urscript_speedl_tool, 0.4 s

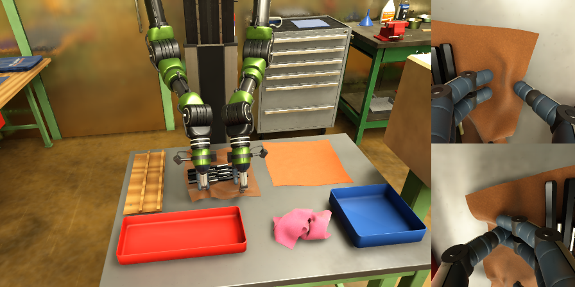R -65 678 796, 0 100 2, -12 -2 99, 0, tips 0 0 143, 12 1 146, -12 1 146. L 56 680 804, 0 100 4, 13 4 -99, 24, tips 0 21 145, 12 -20 147, -12 -20 147. Base. Camera 1560, -2 54 84, 100 4 0

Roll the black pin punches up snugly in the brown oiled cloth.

speedl(in_tool([0.000, 0.000, 0.000, 0.00, 0.00, 0.00]), a=5) # right
rq_move(254) # right
set_thumb([0.000, 0.000, 0.000]) # right
set_index([0.000, 0.000, 0.000]) # right
set_middle([0.000, 0.000, 0.000]) # right
speedl(in_tool([-0.002, 0.010, 0.002, 0.02, 0.00, 0.00]), a=5) # left
rq_move(179) # left
set_thumb([0.000, 0.013, 0.001]) # left
set_index([0.000, -0.013, 0.000]) # left
set_middle([0.000, -0.012, 0.000]) # left
set_base([0.000, 0.000, 0.000])
